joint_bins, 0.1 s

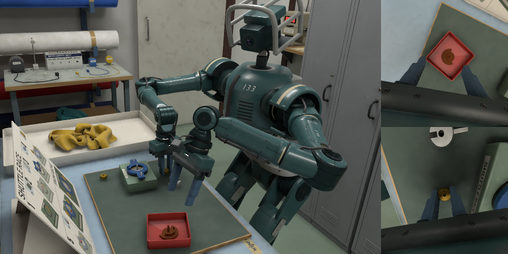R joints 82 23 -89 107 -98 89 -15, 390 -31 28, 0 1 -100, 99 17 0, 22. L joints 80 60 -66 111 -107 95 55, 495 289 152, 36 5 -93, 14 -99 0, 70. Torso joints 327. Base. Camera 847 957 659, -45 -80 -39, -88 48 3

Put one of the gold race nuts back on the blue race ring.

130 128 129 128 130 130 126 29 128 128 128 128 128 128 128 163 128 128 128 128
